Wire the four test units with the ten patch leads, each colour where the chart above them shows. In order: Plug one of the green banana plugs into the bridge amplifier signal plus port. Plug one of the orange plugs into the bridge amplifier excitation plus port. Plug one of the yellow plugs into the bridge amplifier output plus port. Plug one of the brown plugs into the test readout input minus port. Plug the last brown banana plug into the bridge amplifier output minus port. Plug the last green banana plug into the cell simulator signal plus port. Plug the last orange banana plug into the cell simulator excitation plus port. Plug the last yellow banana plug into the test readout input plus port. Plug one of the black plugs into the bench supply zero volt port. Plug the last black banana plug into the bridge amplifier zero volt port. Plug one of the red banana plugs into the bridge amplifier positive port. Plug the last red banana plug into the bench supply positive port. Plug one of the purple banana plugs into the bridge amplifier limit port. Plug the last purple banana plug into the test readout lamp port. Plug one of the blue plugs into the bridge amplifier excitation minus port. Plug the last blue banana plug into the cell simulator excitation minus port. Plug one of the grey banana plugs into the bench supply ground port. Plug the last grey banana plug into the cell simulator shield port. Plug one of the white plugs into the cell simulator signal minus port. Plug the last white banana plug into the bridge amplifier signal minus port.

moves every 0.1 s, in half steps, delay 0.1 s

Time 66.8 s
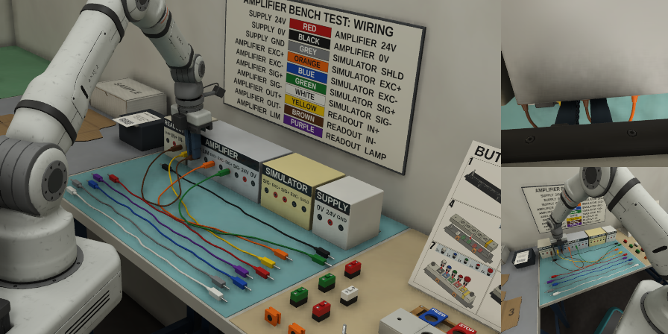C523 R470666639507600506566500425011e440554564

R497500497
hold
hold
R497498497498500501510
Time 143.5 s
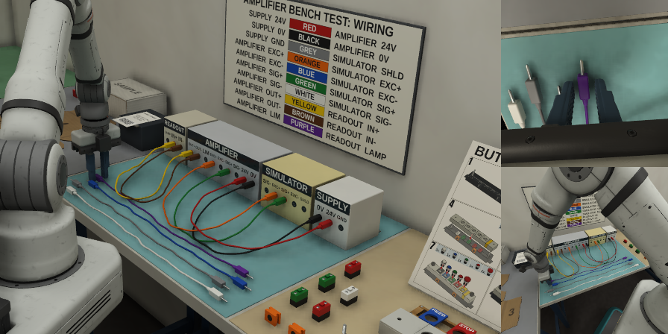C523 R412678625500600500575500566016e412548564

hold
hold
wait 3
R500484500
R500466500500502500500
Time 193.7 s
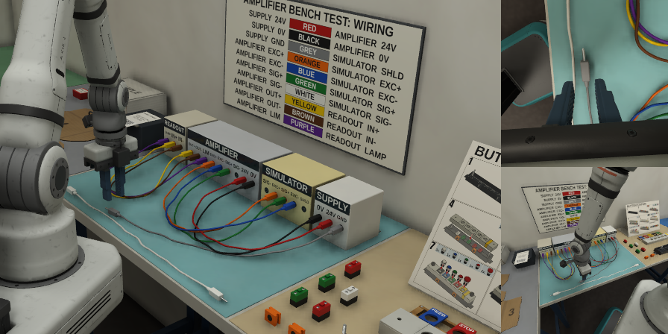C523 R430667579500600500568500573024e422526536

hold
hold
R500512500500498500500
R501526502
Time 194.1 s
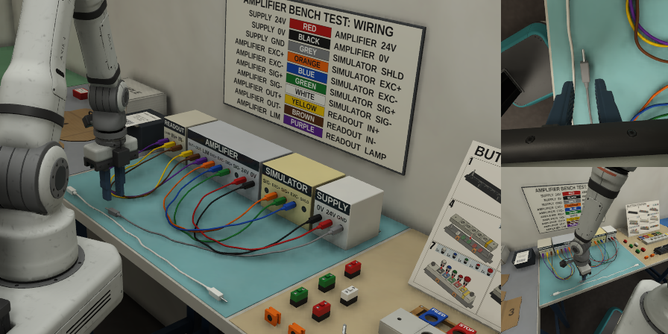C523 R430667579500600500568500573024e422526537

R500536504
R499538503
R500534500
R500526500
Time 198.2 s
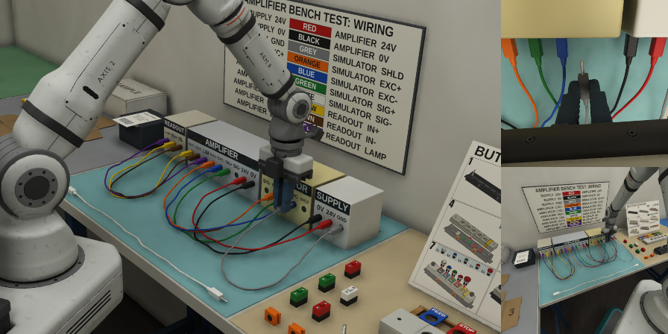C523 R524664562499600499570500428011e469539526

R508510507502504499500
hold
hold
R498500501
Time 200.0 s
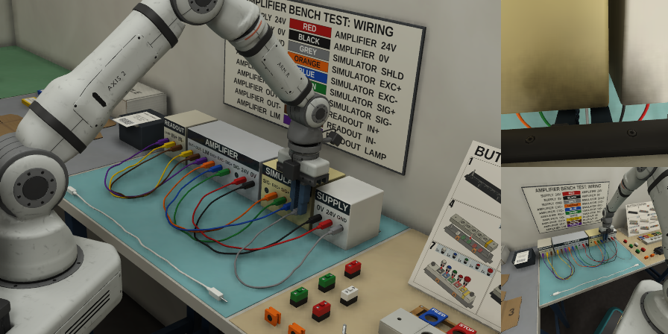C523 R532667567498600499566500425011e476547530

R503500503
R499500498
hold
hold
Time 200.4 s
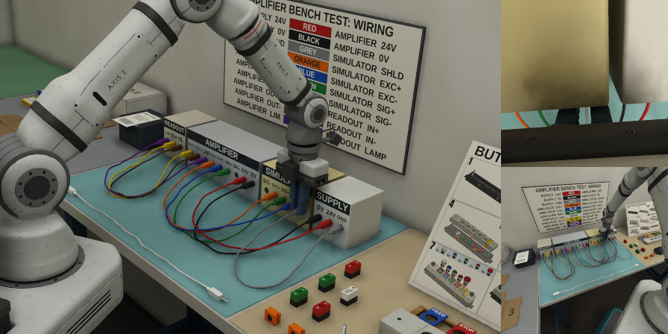C523 R532667567500600500566500425011e475545530

hold
hold
R497498499500500500510
R497498499500500500509
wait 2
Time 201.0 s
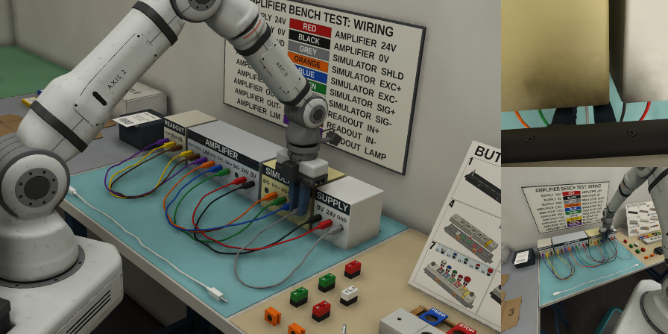C523 R532667567500600500566500425021e475545529

hold
hold
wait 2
R496486495
R491470489500502500500
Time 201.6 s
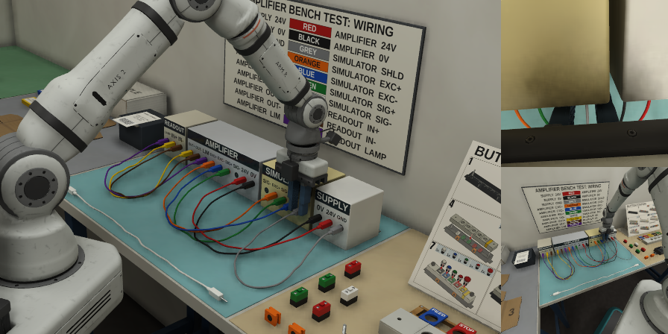C523 R532666567500600500566500425020e474544529

R482464475500510500500
R474470462500522500504
R468480453500530500500
R465490448500536500500
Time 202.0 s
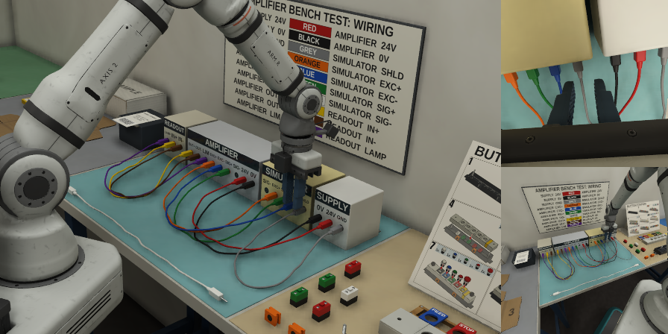C523 R527660561500600500557500418024e470539525

R467496447498538501500
R469498446500538500500
R467500447500536500500
R467500447500536500500
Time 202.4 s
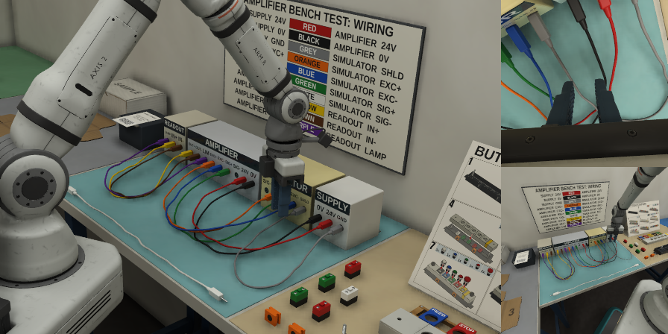C523 R519659548500600500528500404024e464532517

R469500446498536501500
R467500447498538501500
R467500447500538500500
R467498447500536500500
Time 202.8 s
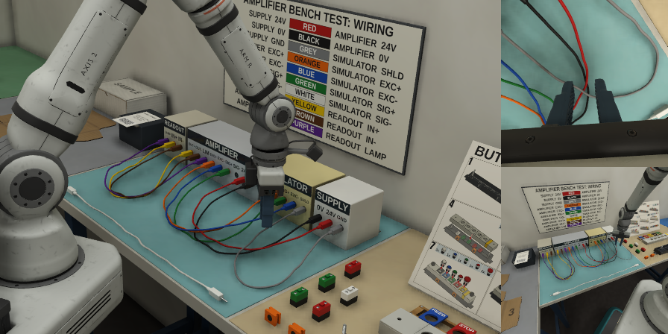C523 R512659537500600500500500400024e459527511

R469498446500536500500
R469500446500538500500
R467500447498538501500
R467502447498536501500
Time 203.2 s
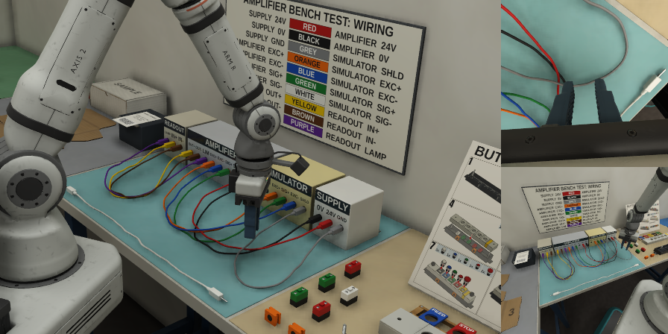C523 R505659525500600500472500404024e455524505

R468504449500536500500
R468506449500536500500
R468508449500538500500
R470514448500538500500
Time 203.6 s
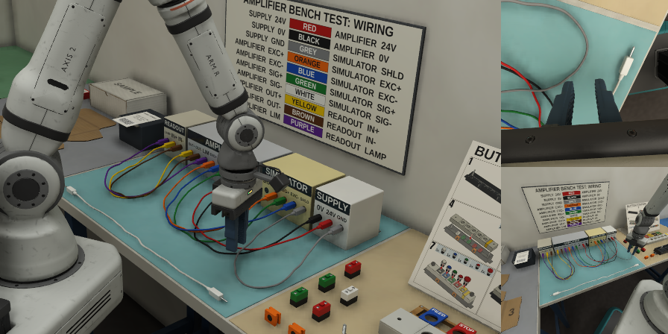C523 R497661514500600500446500416024e452522500

R470520450498536501500
R472526453498534501500
R478526466500526500500
R486520478500516500500
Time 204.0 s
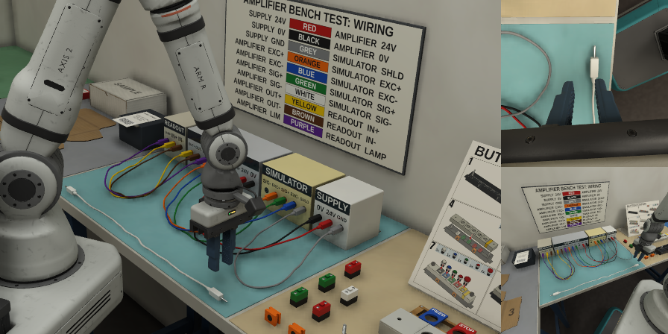C523 R491666504500600500427500431024e453522497

R492512488
R498504496500502500500
hold
hold
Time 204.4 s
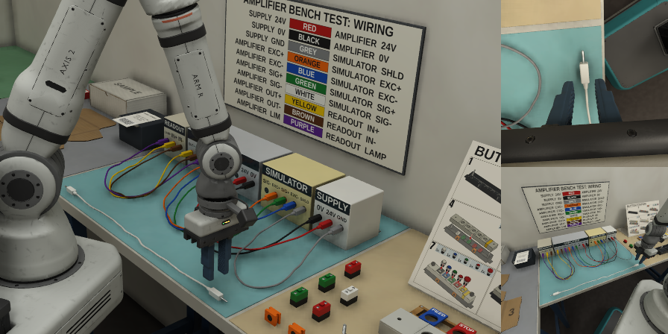C523 R490667503500600500425500434024e455523496

R500512500
R500526500
R500534500
R500538500500502500500
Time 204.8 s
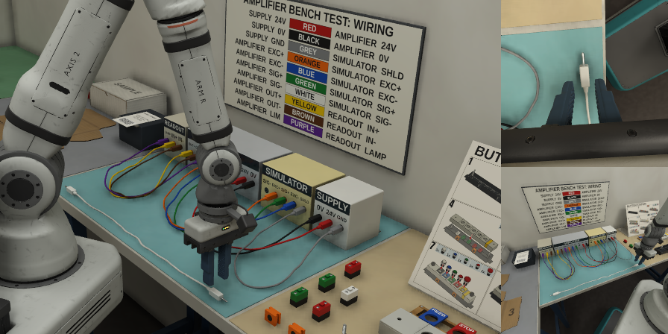C523 R490672503500600500425500434024e460525497

R500534500
R500526500
R500512500
hold
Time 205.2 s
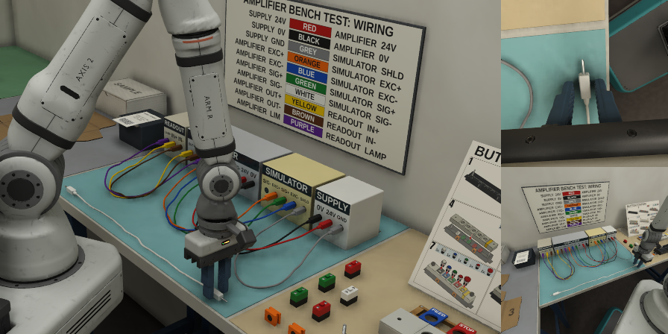C523 R490678503500600500424500434024e466529498

hold
R500500500500500500476
hold
hold
hold
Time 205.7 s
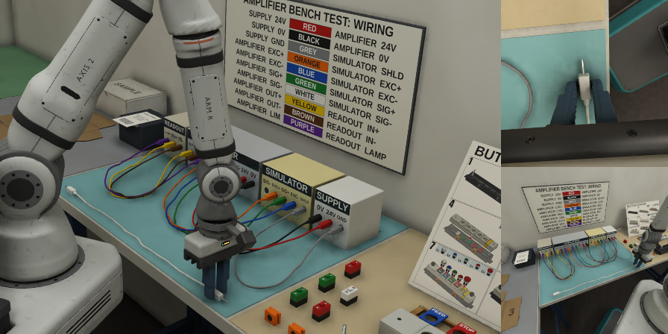C523 R490678503500600500424500434012e466529498

hold
hold
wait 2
R500484500
R500464500500498500500
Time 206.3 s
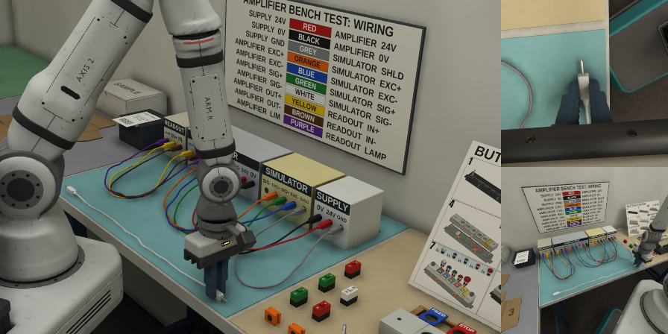C523 R490678503500600500424500434011e466529498

R501442502500488500500
R506430508500476500500
R518436529498468501500
R530452550498464501500
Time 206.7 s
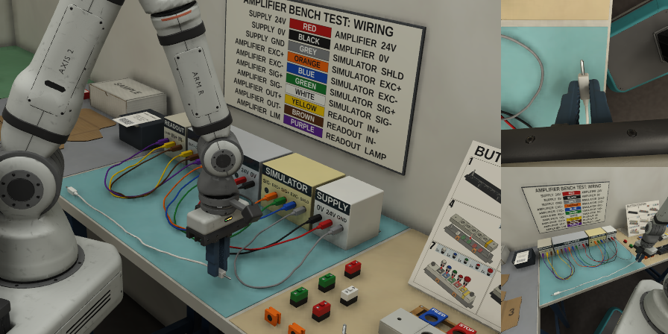C523 R492663505500600500436500423011e451521497

R540474563500462500500
R542490567503462501500
R541500569501462502500
R542502573500462500500
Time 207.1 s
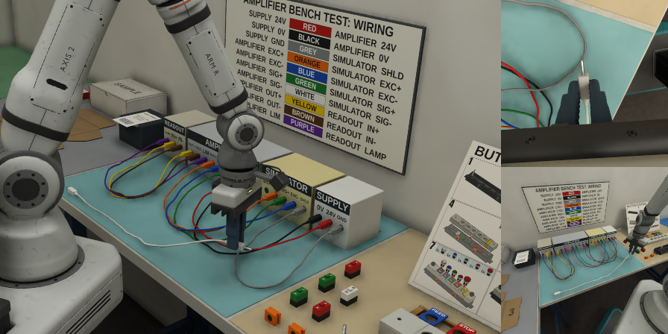C523 R501660520499600499460499408011e453523503

R539502575502462499500
R530500574502462499500
R524500577502462499500
R517500580500462500500
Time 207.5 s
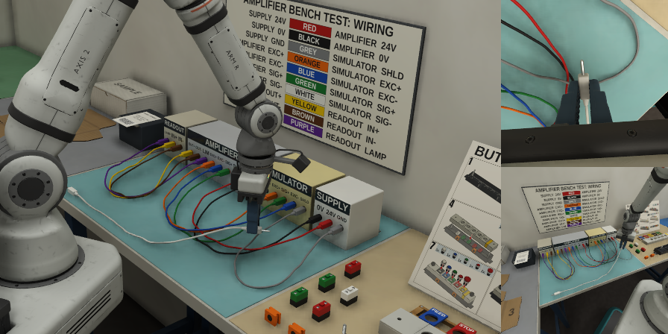C523 R508660534500600500485500401011e457526509

R509500582500462500500
R503500582500462500500
R494500582502462499500
R487498581502462499500
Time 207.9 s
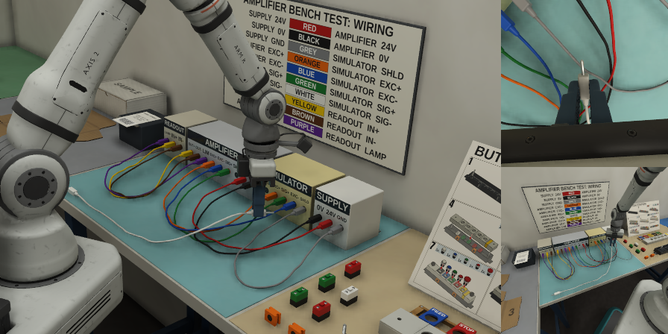C523 R509660554500600499517499402011e459530520

R481498579501462502500
R479498578501462502500
R479502578500464500500
R483508578502464499500
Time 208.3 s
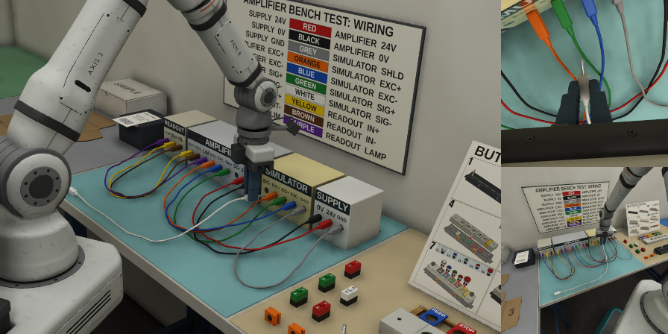C523 R505660572500600499545499410011e458533529

R496522572502462499500
R510532561501466502500
R517532541501478502500
R516524521500488500500
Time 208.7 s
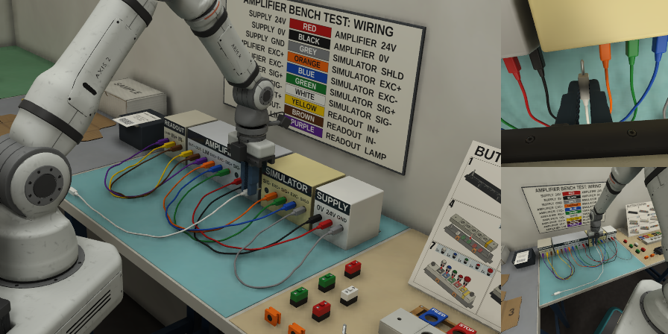C523 R506666585499600499564500424011e461540538

R510512507
hold
hold
hold
hold
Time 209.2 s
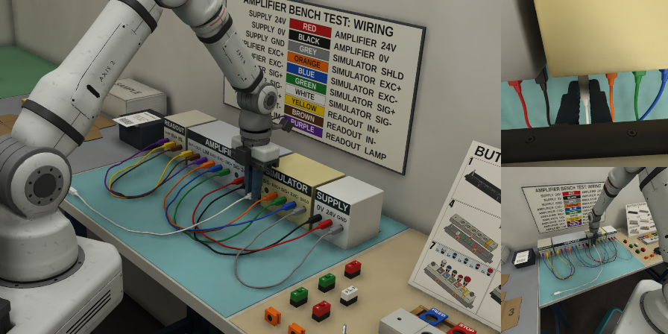C523 R508667586500600499566500425011e462542539

R503498503
R507498506
R511498510
R514498511
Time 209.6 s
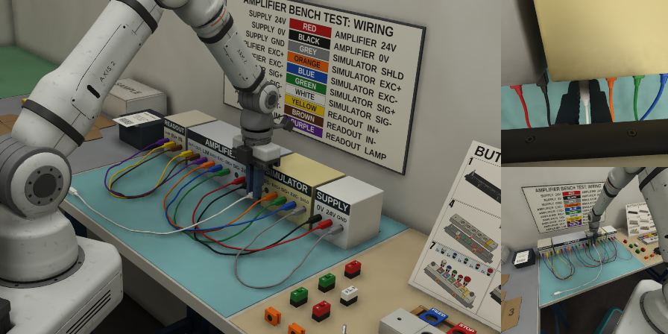C523 R509667587500600499566500425011e463543540

R515500513
R516500515502500499500
R520498519
R525498521
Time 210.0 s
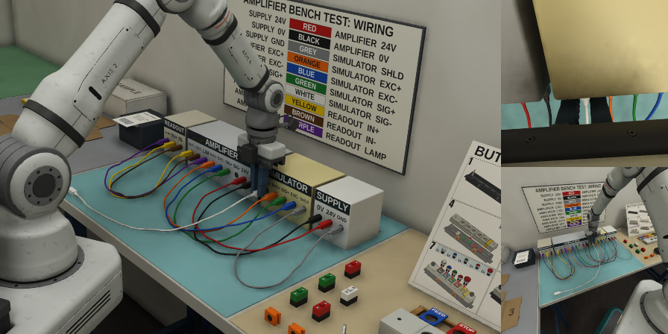C523 R511667589499600499566500425011e464544541

R523500520
hold
R509500509
R500500500
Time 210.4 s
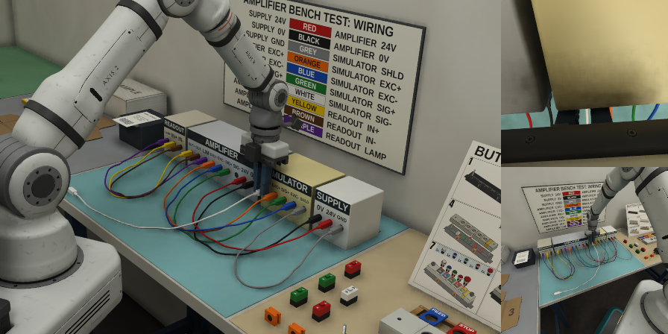C523 R512667590498600498566500425011e465546542

R497498499
R497498497
hold
hold
R497498499500500500510
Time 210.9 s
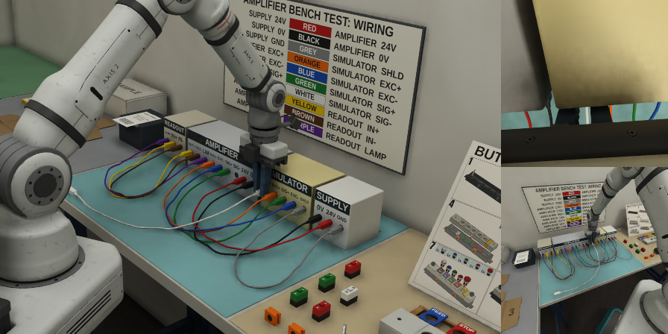C523 R512667590500600500566500425011e464545541

R497498499500500500509
hold
hold
hold
hold
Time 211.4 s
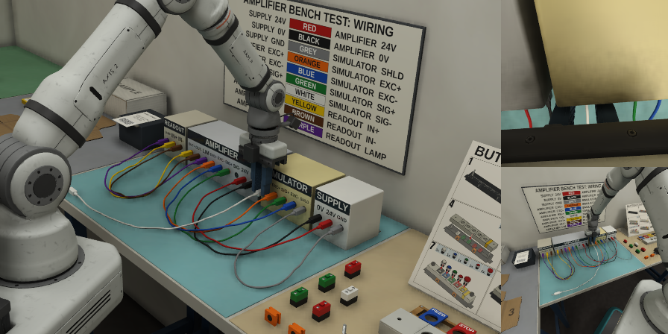C523 R512667590500600500566500425020e464545541

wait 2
R496484495
R487470491500498500500
R462464493500488500500
R436466499500478500504
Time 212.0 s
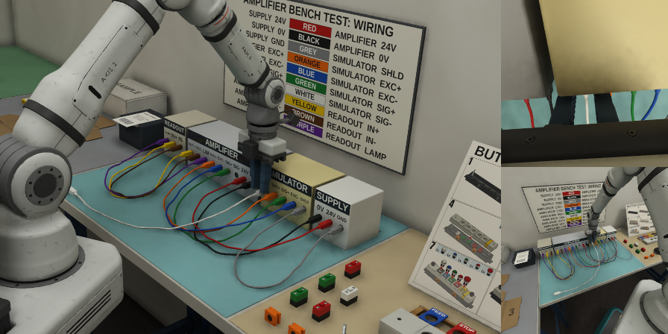C523 R511664589500600500566500425020e462542540

R417480505500470500500
R409492509500464500500
R408498511500462500500
R407500514500464500500
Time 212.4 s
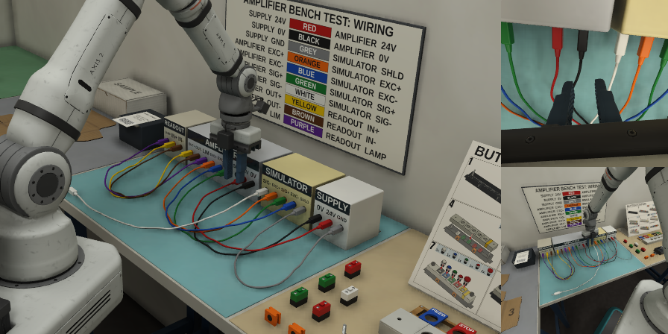C523 R492659591501600500583500444024e450534538

R407500512498464501500
R407500512499462503500
R407500512501462502500
R407500512500464500500
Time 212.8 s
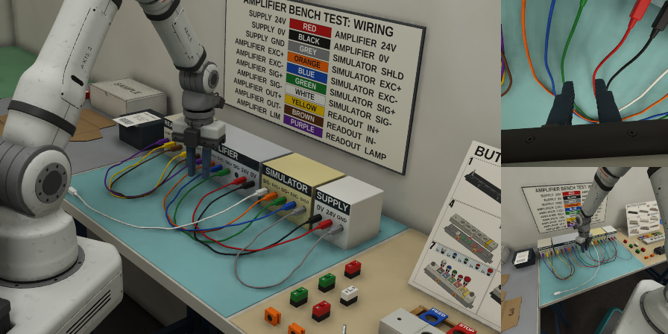C523 R471659594500600500595500469024e440531539

R407498512500464500500
R409498513501462502500
R408500511501462502500
R408500511501464502500
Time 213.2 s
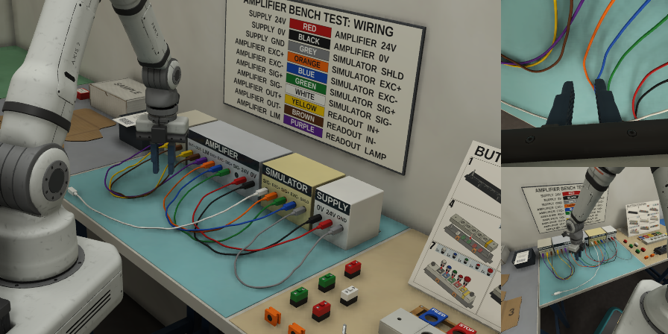C523 R451659597501600500600499497024e430529540

R407500512500464500500
R407500514498464501500
R407500514499464503500
R409502513501462502500
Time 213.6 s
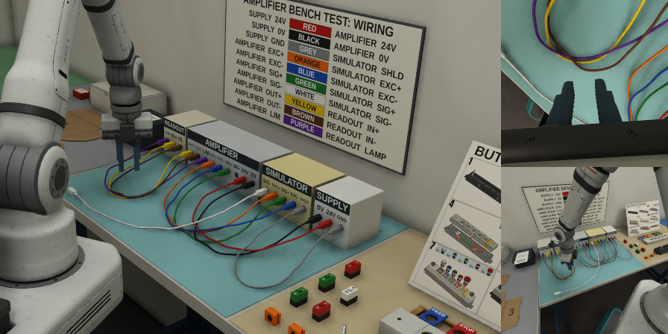C523 R431659600501600500597500525024e420529542

R408506511500462500500
R408514511500464500500
R415524511501466502500
R427530509501468502500
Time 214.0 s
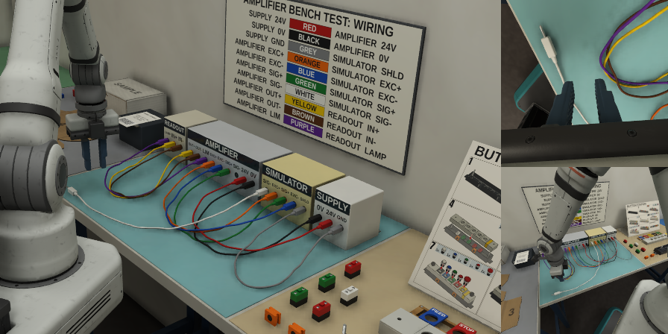C523 R410662603501600500586499551024e411531545

R449528508501478502500
R469522503500488500500
R487512501
hold
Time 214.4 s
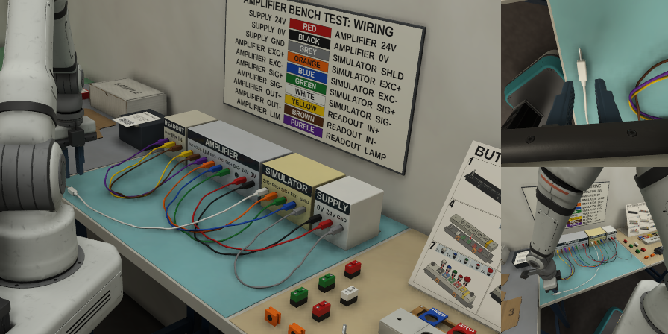C523 R401667604501600500578499563024e406534549

R500500500
hold
R500500500
R502510499
R502524499
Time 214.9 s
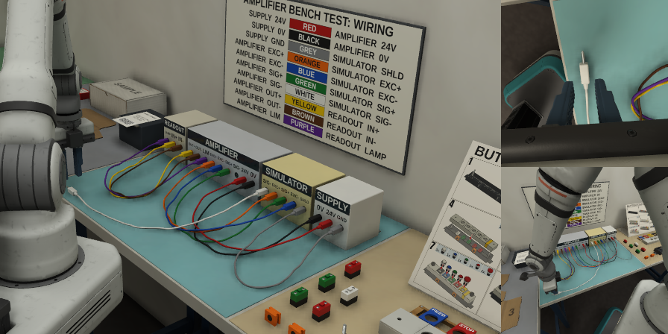C523 R400668604501600500578499562024e406534549

R502534499
R500536500
R499532498
R500524500501500502500
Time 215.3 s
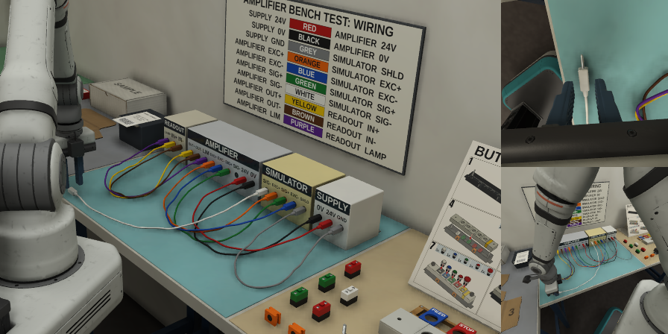C523 R401675604500600500578500562024e406538554

R500512500
hold
hold
R499500498500500500476
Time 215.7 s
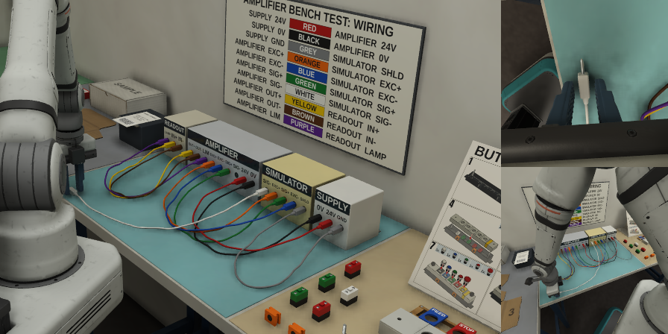C523 R401677604500600500578500562024e406539555

hold
hold
hold
hold
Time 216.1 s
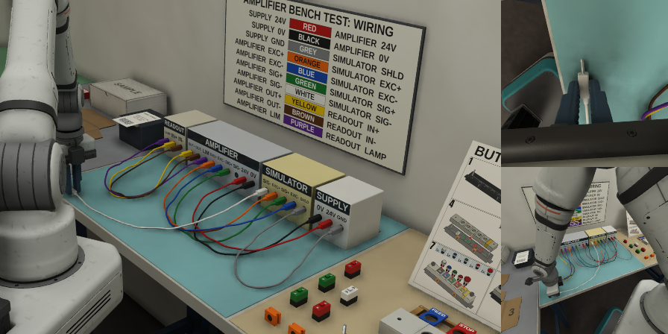C523 R401678604500600500578500562011e406539555

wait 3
R500484500
R500464500500502500500
R504442500500512500500
R511430499500522500500
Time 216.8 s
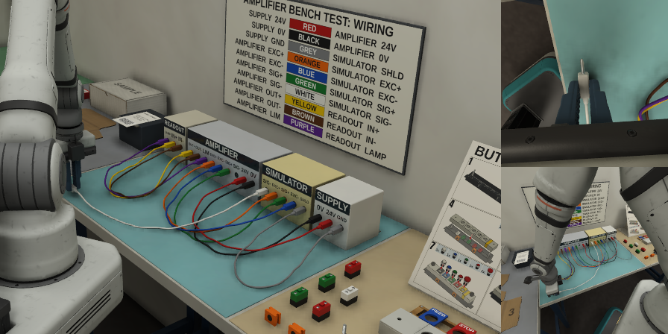C523 R401672604500600500579500561011e407535551

R532436498500530500500
R558454497500534500500
R576474498500538500500
R581488498500538500500
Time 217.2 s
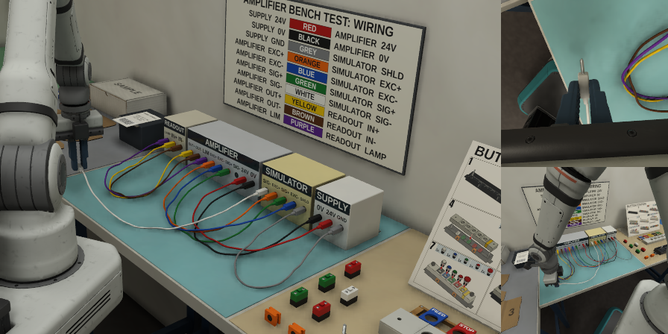C523 R410660604499600501591500541011e413529543

R582496497500536500500
R582500497499536498500
R583500499499538498500
R583500499500538500500
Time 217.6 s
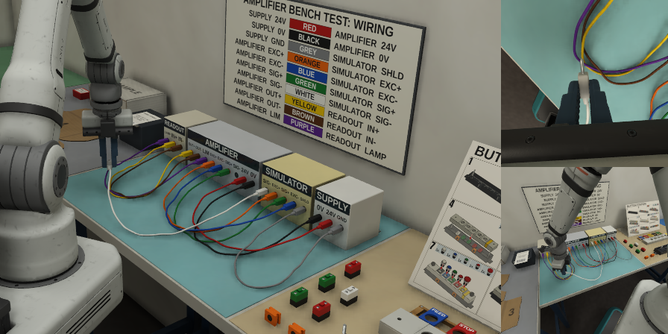C523 R428659603500600501599500514011e421530543

R582500497502536499500
R582500497502536499500
R582500497499538498500
R582500497499538498500
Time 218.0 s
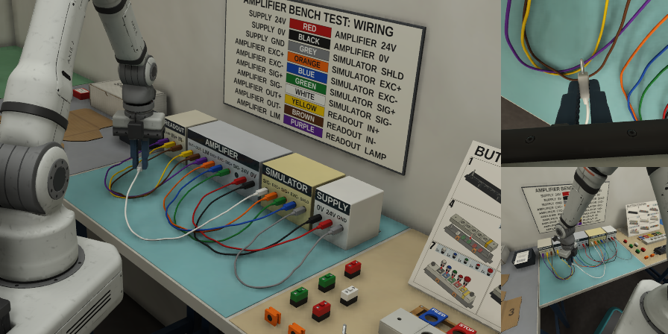C523 R446659602500600501599501485011e430531543

R583500499500536500500
R582500497500536500500
R582500497501536497500
R583500499501536497500
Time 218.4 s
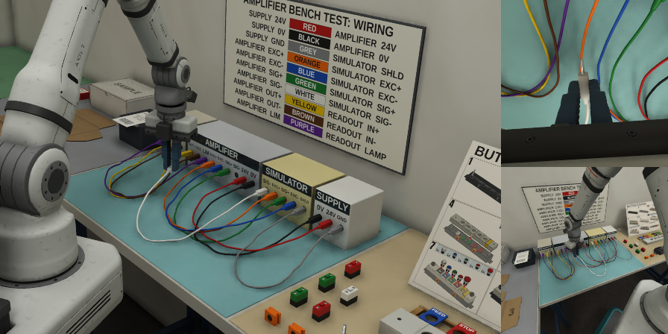C523 R464660602500600501591501458011e439533543

R582504502500538500500
R580512507500538500500
R571524516501536497500
R560532521501532497500
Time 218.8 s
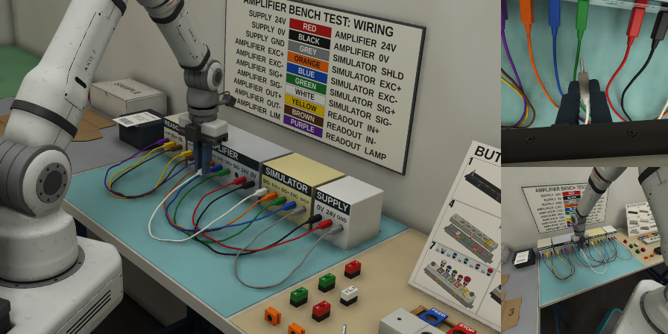C523 R480661602500600501578500437011e446537544

R540532519500522500500
R522524514500510500500
R508512507
hold
